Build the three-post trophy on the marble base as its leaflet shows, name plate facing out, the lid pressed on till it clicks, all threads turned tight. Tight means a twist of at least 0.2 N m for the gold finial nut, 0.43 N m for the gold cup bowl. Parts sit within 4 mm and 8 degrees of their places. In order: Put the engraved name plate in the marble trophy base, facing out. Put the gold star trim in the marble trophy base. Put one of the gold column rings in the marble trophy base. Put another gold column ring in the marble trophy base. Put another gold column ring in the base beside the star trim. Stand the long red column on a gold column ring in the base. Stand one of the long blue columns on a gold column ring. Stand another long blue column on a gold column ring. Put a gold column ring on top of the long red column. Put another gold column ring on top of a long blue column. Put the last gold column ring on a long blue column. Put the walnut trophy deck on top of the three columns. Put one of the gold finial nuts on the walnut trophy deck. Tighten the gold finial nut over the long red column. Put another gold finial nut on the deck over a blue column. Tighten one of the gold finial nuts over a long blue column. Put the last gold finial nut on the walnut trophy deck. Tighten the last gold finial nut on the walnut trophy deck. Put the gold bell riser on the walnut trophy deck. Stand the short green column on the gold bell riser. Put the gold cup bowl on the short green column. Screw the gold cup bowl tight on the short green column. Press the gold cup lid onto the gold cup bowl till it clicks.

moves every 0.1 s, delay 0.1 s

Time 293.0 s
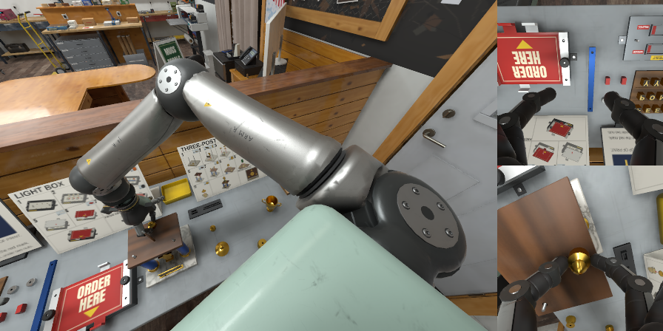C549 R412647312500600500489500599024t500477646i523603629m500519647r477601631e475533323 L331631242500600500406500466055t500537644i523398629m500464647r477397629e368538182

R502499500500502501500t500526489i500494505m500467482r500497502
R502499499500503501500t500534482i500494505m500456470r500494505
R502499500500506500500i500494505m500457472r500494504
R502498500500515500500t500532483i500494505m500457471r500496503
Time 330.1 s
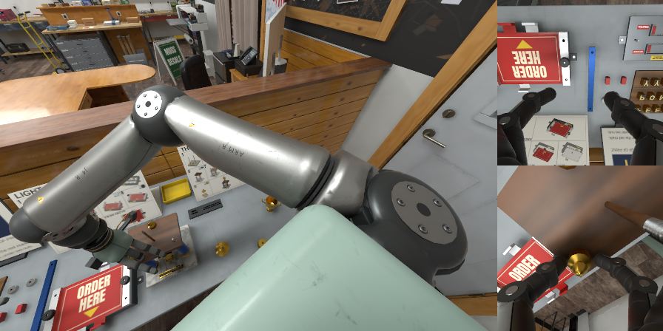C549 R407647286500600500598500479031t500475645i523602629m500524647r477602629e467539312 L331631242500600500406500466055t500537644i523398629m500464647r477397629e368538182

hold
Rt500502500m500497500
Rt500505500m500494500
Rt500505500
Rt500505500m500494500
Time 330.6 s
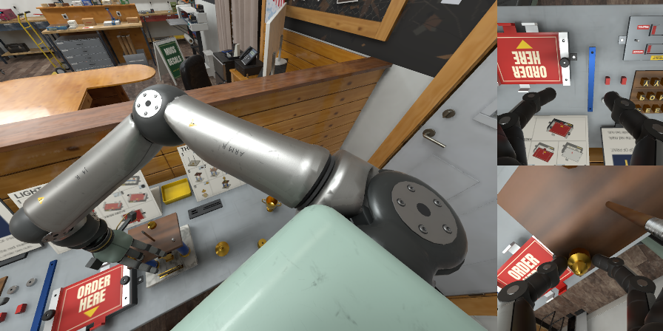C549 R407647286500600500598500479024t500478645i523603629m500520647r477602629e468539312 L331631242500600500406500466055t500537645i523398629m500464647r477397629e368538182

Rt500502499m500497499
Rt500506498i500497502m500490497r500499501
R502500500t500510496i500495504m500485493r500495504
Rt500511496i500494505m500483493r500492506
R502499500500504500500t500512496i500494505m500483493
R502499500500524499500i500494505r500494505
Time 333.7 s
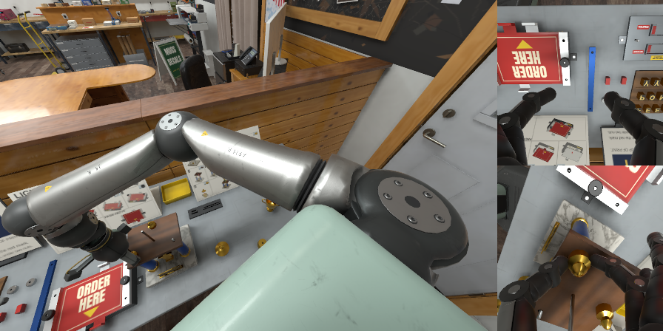C549 R406647286500600500408500540024t500478645i523580645m500519647r477578645e468552316 L331631242500600500406500466055t500537644i523398629m500464647r477397629e368538182

R502499500500448500500t500499500m500501500
R501499500500445501500i500499500m500501500
R502500499499444501500t500497500m500503500e497484492
R502499499500444500500
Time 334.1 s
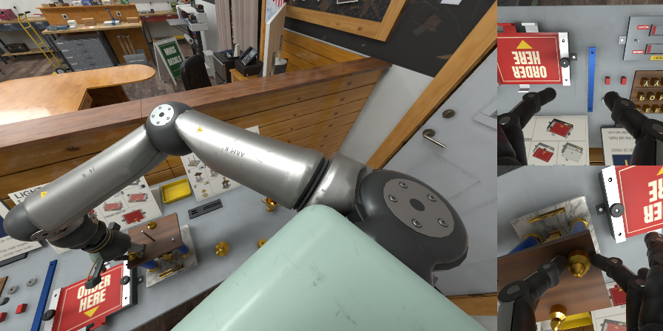C549 R406647286500600500404500471027t500476645i523578646m500520647r477577645e468547315 L331631242500600500406500466055t500537645i523398629m500464647r477397629e368538182

R502499500500444500500
R502499500500444500500t500500499i500512493m500502500r500512494e498492494
R503499500500444501500i500517490r500514492e499496497
R503499499499445500500t500501500i500518488r500517489e499500498
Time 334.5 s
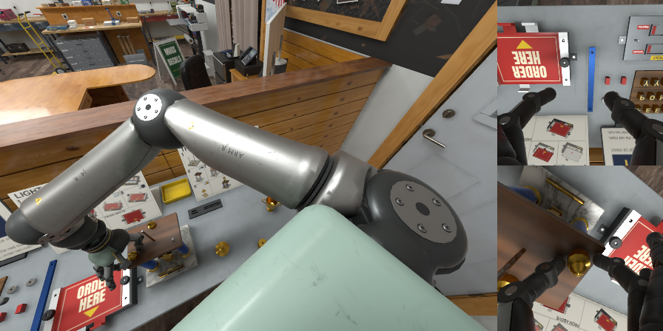C549 R406647286500600500460500408031t500474645i523583643m500523647r477583643e467540312 L331631242500600500406500466055t500537644i523398629m500464647r477397629e368538182

R502499500500445500500i500513491r500513491e499501498
R502499500500444501500i500509493r500511492e498502497
R502499500500444501500i500506495r500507494e499502499
R502499500500443500500r500504496e499500498
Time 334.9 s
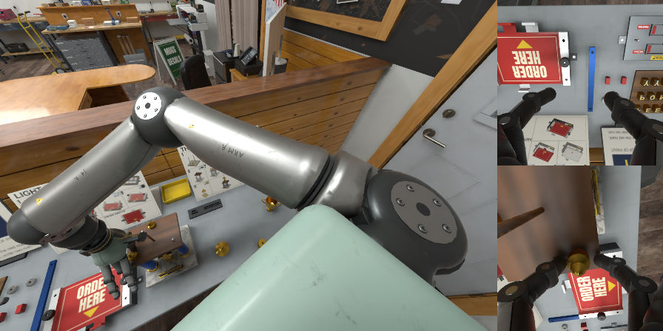C549 R407647286500600500542500409031t500475645i523599632m500523647r477599632e467540312 L331631242500600500406500466055t500537645i523398629m500464647r477397629e368538182

R503499500500444500500i500502498r500503498e498500496
R502499501500444501500r500501499e499500498
R502499501500456501500r500501500
R502499500500480500500e499501498
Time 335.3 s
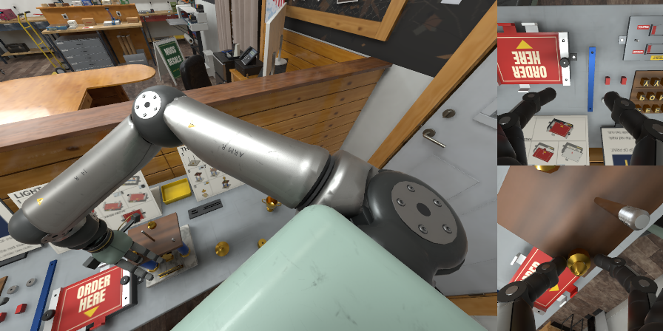C549 R407647287500600500595500470031t500475645i523602629m500523647r477603629e467539312 L331631242500600500406500466055t500537645i523398629m500464647r477397629e368538182

R502499499500496500500r500502498
Rr500502498
hold
Rt500504500m500495500
Rt500505500m500494500
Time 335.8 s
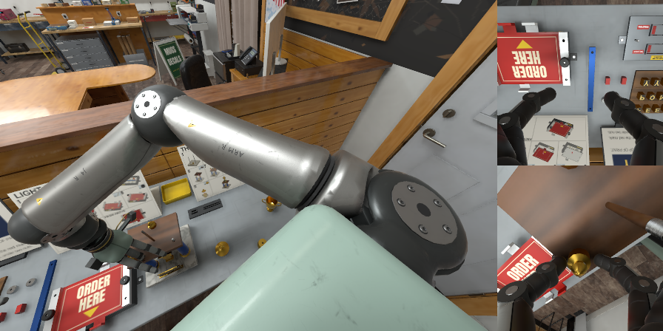C549 R407647286500600500598500479030t500476645i523602629m500523647r477601631e467539312 L331631242500600500406500466055t500537644i523398629m500464647r477397629e368538182

Rt500505500m500494500r500502498
Rt500501500m500494500
Rt500504498i500499501m500493497r500501499
Rt500508497i500497503m500487495r500499501
Rt500512496i500494505m500483493r500495504
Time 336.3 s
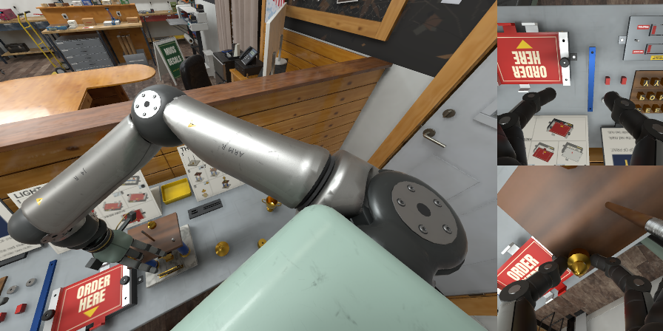C549 R407647286500600500598500479022t500478645i523601630m500518647r477600632e467539312 L331631242500600500406500466055t500537645i523398629m500464647r477397629e368538182

Ri500494505m500484493r500493505
R502499500500513500500t500512496i500494505r500493505
R501499500500536500500i500494505r500493505
R501499500500552500500i500493505m500484494r500493504
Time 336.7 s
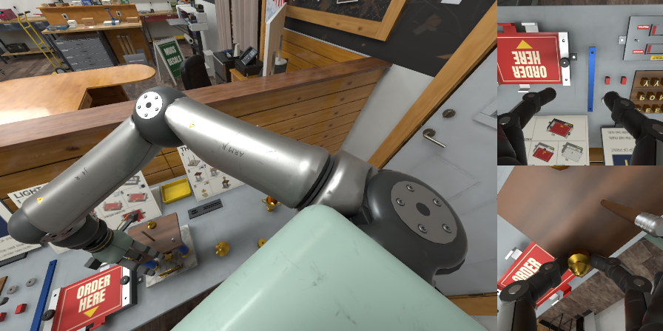C549 R407647286500600500593500464021t500479645i523595635m500518647r477593637e467539313 L331631242500600500406500466055t500537644i523398629m500464647r477397629e368538182

R501499499500556500500i500493504r500493504
R502498499500556500500i500493504r500494503
R502498499500558500500i500493504r500493504e501515501
R501499499500557499500i500493504r500493503
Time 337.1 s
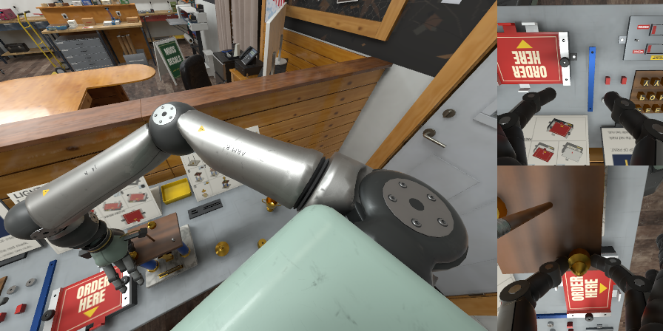C549 R407647286500600500534500406021t500479645i523587640m500518647r477585642e468548316 L331631242500600500406500466055t500537644i523398629m500464647r477397629e368538182

R501498499500558499500i500493504e497508498
R502498499500557500500e498497498
R502499499500556500500e499497497
R501498499500556500500e498501498
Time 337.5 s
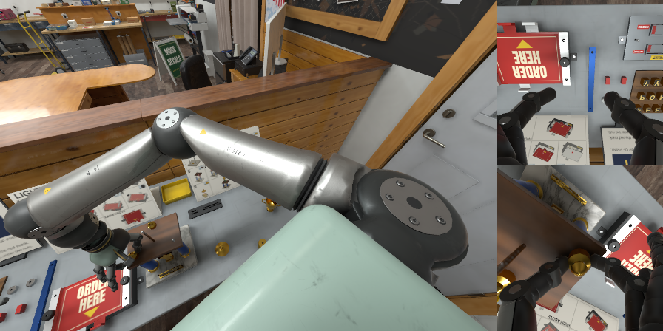C549 R407647286500600500441500419021t500479645i523580645m500518647r477578644e468550316 L331631242500600500406500466055t500537645i523398629m500464647r477397629e368538181

R501498499500558500500e498501498
R501498499500557500500e498502498
R501498499500558500500e498501498
R501498499500557500500
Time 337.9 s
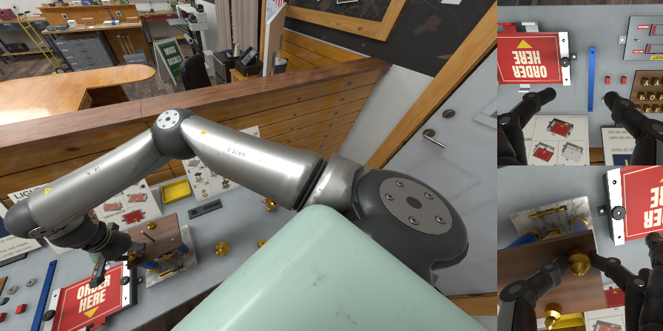C549 R406647286500600500401500483021t500479645i523579645m500518647r477578644e468551316 L331631242500600500406500466055t500537645i523398629m500464647r477397629e368538181

R501498499500558500500e499504498
R501498500499544500500
R501498499500521500500
hold
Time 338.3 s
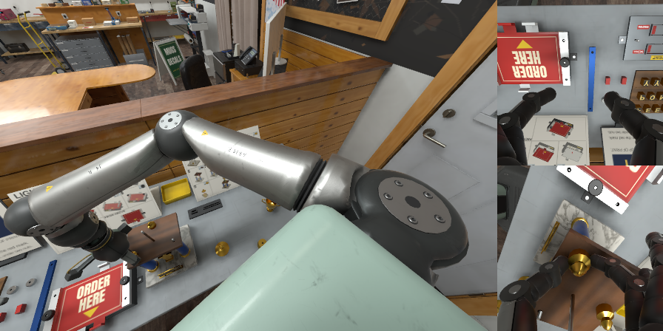C549 R406647287500600500415500553021t500479645i523579645m500518647r477578644e469552316 L331631242500600500406500466055t500537644i523398629m500464647r477397629e368538181

hold
R501498499499494501500t500509497m500488495r500499501
R501498499499486501500t500503499m500496499r500499500
R501498499500469500500t500499500m500501500r500500499e496489494
